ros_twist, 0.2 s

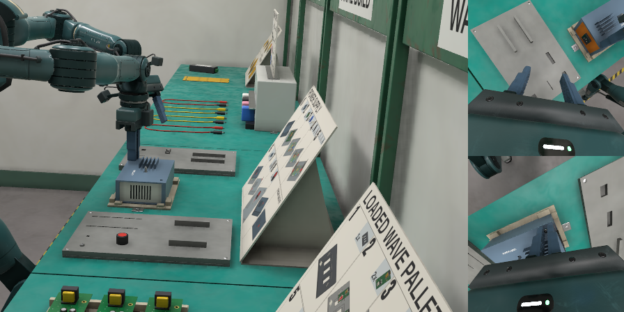R 430 70 71, 0 0 -100, 19 98 0, 8. L 448 272 114, 40 -41 -82, -71 -70 0, 60. Base. Camera 674 -1444 508, 0 96 -27, 100 2 5

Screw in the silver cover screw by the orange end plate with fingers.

right_twist: {linear: {x: 0.000, y: 0.000, z: 0.000}, angular: {x: 0.03, y: 0.03, z: -2.06}}
right_gripper: {position: 0.000}
left_twist: {linear: {x: 0.000, y: 0.000, z: 0.000}, angular: {x: 0.00, y: 0.00, z: 0.00}}
left_gripper: {position: 0.060}
cmd_vel: {linear: {x: 0.000, y: 0.000}, angular: {z: 0.00}}
